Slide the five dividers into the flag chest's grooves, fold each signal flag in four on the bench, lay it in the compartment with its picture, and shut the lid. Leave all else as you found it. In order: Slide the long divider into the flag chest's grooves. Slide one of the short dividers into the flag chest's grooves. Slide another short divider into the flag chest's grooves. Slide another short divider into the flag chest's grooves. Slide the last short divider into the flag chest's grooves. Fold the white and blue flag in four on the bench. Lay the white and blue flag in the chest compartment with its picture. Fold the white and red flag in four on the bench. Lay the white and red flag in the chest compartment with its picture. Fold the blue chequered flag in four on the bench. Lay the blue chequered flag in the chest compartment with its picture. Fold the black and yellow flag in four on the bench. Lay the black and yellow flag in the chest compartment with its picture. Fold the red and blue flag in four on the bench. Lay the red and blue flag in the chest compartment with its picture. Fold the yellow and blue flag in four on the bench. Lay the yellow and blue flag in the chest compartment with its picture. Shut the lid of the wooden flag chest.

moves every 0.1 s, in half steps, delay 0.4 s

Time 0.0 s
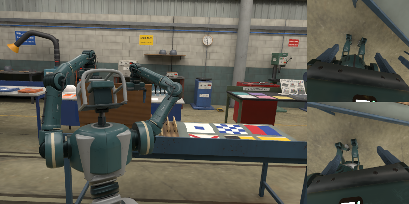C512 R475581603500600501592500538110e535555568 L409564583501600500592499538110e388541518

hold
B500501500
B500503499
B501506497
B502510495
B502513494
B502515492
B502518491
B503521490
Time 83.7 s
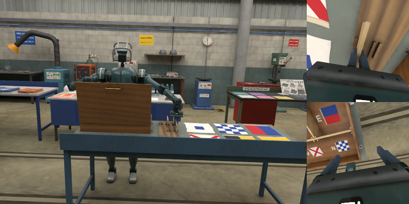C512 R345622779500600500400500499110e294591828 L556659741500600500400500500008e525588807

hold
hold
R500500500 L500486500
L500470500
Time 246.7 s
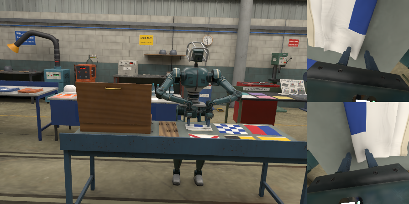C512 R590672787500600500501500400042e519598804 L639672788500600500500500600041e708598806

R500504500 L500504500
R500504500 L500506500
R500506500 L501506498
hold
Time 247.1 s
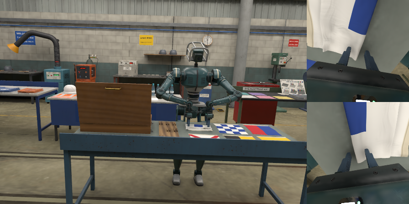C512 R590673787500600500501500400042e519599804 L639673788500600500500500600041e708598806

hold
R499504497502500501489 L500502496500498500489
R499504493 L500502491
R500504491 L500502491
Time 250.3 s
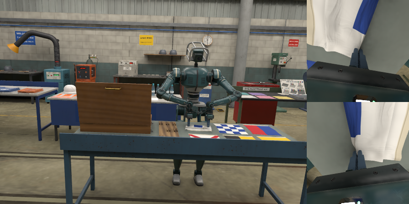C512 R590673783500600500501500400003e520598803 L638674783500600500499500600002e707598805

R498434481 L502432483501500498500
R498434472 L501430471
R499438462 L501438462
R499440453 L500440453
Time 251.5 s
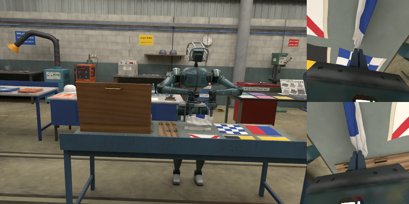C512 R590640762500600501501501400003e523582794 L639640763500600500499500600002e705582796

R500492473 L500492473
R500496487 L500496487
hold
R498500499
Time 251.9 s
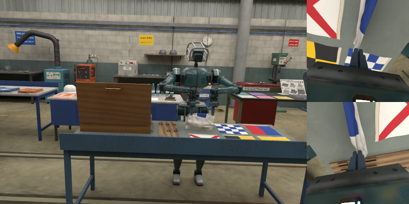C512 R590636751500600501501501400003e527579791 L639636751500600500499500600002e701579793

hold
hold
hold
hold
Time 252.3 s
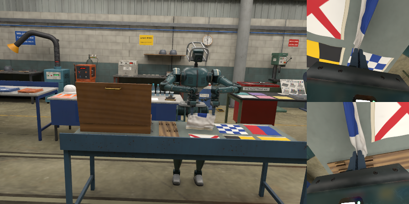C512 R590635747500600500501500400003e529578790 L639635747500600500499500600002e699578792

hold
hold
hold
hold
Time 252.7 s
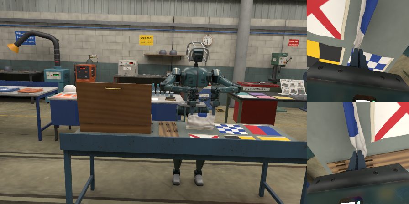C512 R590635747500600500501500400003e528578790 L639635748500600500499500600002e699578792

hold
hold
hold
hold
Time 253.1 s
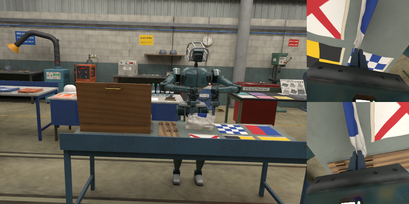C512 R590635747500600500501500400003e528578790 L639635748500600500499500600002e699578792

R499504506 L502504505
R500508513496500500500 L501508512496500500500
R501512521493500501500 L501512521494500499500
R500516527491500500500 L502516528491500500500
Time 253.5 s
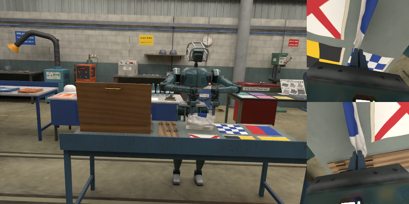C512 R590635747500600500501500400003e528578790 L639635748500600500499500600002e699578792

R499524535489500499500 L501522534489500499500
R499528538487500500500 L501528538488500501500
R499530539487500500500 L501532538487500500500
R501532538487500500500 L502532537487500500500
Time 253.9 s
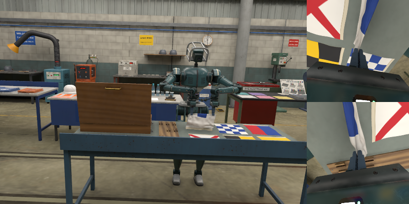C512 R590636750500600497500497400003e527579791 L639636750500600497499503600002e701579793

R499534538487500500500 L501534538487500500500
R499534538487500500500 L501536538487500500500
R499534538487500500500 L502536537487500500500
R500534536487500500500 L502536537487500500500
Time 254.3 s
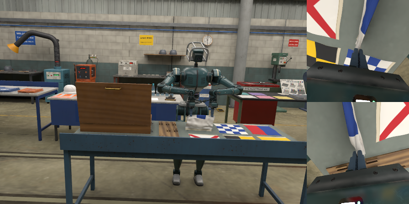C512 R590643759500599487500487401003e520584796 L639643759500599487499513599002e707584798

R500534536486500502500 L502534537487500500500e509514513
R499536538486500502500 L500534536487500500500e507516512
R499534538487500500500 L500534536487500500500
R499534538487500500500e497520514 L502536537487500500500
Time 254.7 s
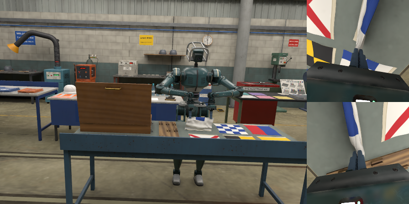C512 R590650767501597477501477403003e517589800 L639651767500597477499523597002e710589802

R500534536487500500500 L502534537487500500500
R502534537487500500500 L502534537487500500500
R499534538487502500500 L502534537485500499500
R499532538487500500500 L500534536485500499500
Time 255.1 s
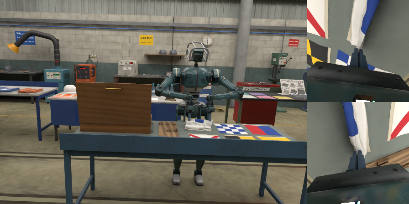C512 R590657774500595468501468405003e516593802 L639657774500595468499532595002e711592804

R500528531487500500500 L499530533489500499500
R501524525489500499500 L500524527491500500500
R501518521493500501500 L502518519493500501500
R500512513496500500500 L502512514496500500500
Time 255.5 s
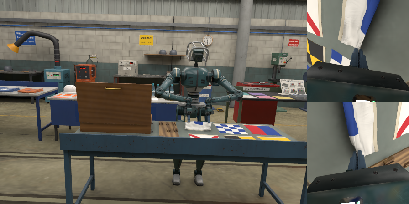C512 R590665782500591458500458409003e516598806 L639665782500591458500542591002e712598808

R498506508 L501506507
R499502502
R500500500
hold
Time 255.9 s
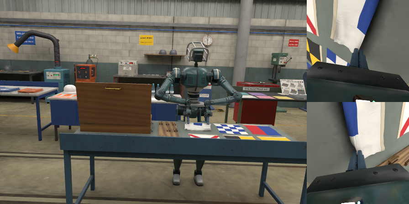C512 R590670788501587451501451413003e517603809 L639670788500587451500549587002e711603812

hold
hold
R500500500499500502540 L500500500498500499540
R500500500499500502540 L500500500498500499540
R500500500500500500540 L500500500500500500540
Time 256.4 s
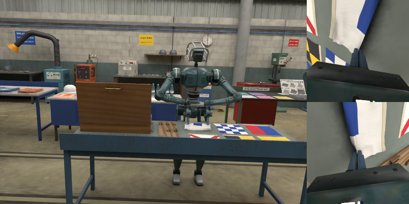C512 R590671789501587450500450413003e517604810 L639671789500587451500549587002e711604812

R500500500500500500540 L500500500500500500540
R500500500500500500540 L500500500500500500540
R500500500500500500540 L499500502500500500540
R501504507503500499540 L500500500500500500540
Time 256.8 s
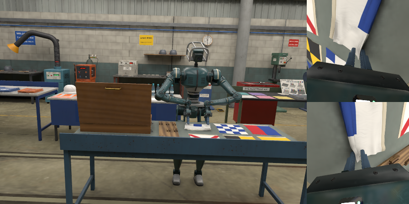C512 R590671789500587450501450413022e517604810 L639671789500587450500550587020e711604813

L499504506502500501533
hold
hold
hold
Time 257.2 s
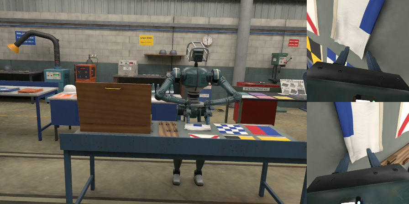C512 R590669787500586448500448414056e517604810 L639670788501586449500551586055e711604812

hold
L499522529
hold
hold
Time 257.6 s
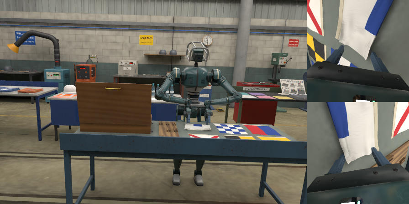C512 R590667784500584446500446416080e517603809 L639668785501585447500553585080e711603812

hold
hold
hold
hold
hold
hold
hold
hold
hold
hold
hold
hold
hold
R501526534
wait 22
R501518538513498500500 L499514533513500500500
R501506543518498500500 L499504538518500500500
R500490542522502500500 L499488530520504501500
R500472527519508498500 L497470510517506502500
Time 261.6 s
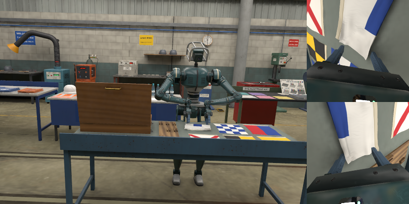C512 R590667784500584446500446416080e517603809 L639668785501584446500554584080e711603812

R502470514516516499500 L496470489518514500500
R504480511514524498500e514498489 L495480473516524499500
R507486508513526495500 L493486463513530500500
R508488506512528495500 L492488461513532502500
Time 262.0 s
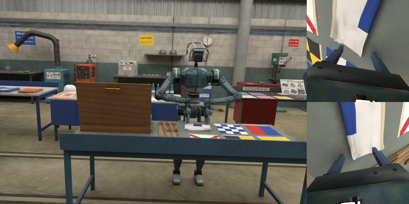C512 R590667791500589454500454411084e516603809 L639667791500589454501546589084e712602812

R508492506511530496500 L491490460511530501500
R511494505509530495500 L489492459510530498500e494464475
R512494503510528494500 L486494460510532498500
R513494502508530493500 L486492460512532499500
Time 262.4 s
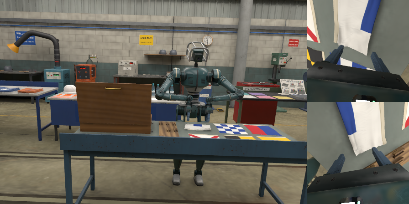C512 R591661793495594466483465408084e519603808 L638662785492594466518534592084e715593807

R513494502507530495500 L484492463511530496500
R515494501508530493500 L483492463511530496500
R516494499506530492500 L482494464511532496500
R517498497506530492500 L481496466509532495500
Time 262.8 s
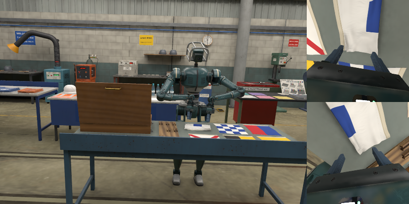C512 R593659794493596473463472411084e522605808 L636660777487596475537528589084e714587803

R519500498506530492500 L478498472506532496500
R521500497504530493500 L479500474506532496500
R522502495502530492500 L478502476507532495500
R523504494502530492500 L477504480507532495500
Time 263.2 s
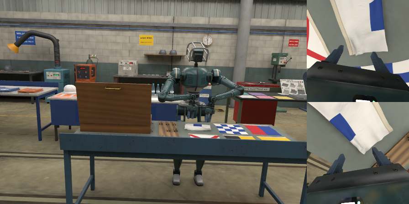C512 R596658795492598480443480421084e525608808 L632658769484598487557520580084e709583798

R522508491502532492500 L475506483506532496500
R523508489501532494500e521510502 L476508486506532496500
R523508489499530493500 L477510489504532495500
R524510487499530493500 L476512490504532495500
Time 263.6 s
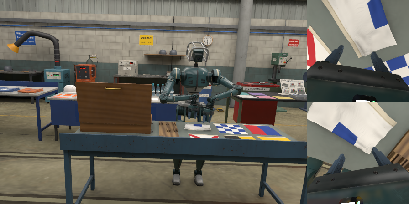C512 R600658794494599485425486435084e529612809 L628658763485599497575513565084e701582794

R522512486499532493500 L477512493504532495500
R521510484498532495500 L478510494504532495500
R520510481498532495500 L480510495503532495500
R520510481499532493500 L479510497503532495500
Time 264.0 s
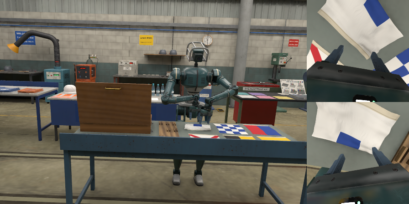C512 R605659792497599487411491455084e534614810 L622659759488599505589508545084e692582790

R516510481498528495500 L483510498503528495500
R512508484497524496500 L487508500503524495500
R509506486497518496500 L489506499502518496500
R507504490497514496500 L494504499501512498500
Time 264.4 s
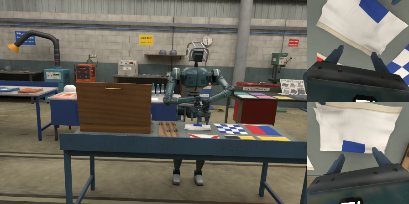C512 R610661789498599487403495478084e539618812 L618662758494599511597504523084e682583789

L496504500500508500500
R501502498
hold
hold
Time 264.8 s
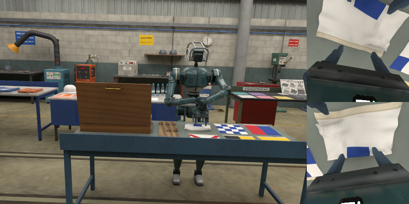C512 R613663785499599486400499496084e542620813 L614663757499599514600500504084e674584788

R500500500
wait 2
R500508500500504500500 L496508503500502500500
R499518502500506500500 L495518506500504500500
R497528505501508498500 L489530513501508498500e481506502
R496534507501510498500 L487536514501510498500e478510505
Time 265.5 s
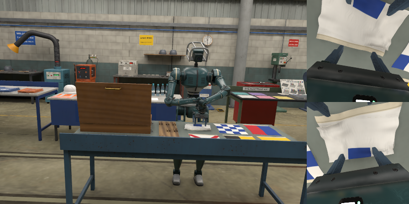C512 R614664784499599486400499499084e543620814 L614664757500599514600500501084e674585788

R496532505500510500500 L488530512500510500500
R496522503500508500500 L491522509500506500500
R499512502 L496512503500504500500
L499504502
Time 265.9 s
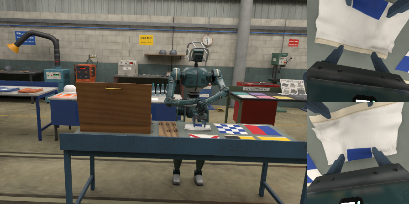C512 R613668785499599486400500504084e542621815 L612669759501599514600500496084e671586788

R500500500
hold
hold
R500502500 L500502500
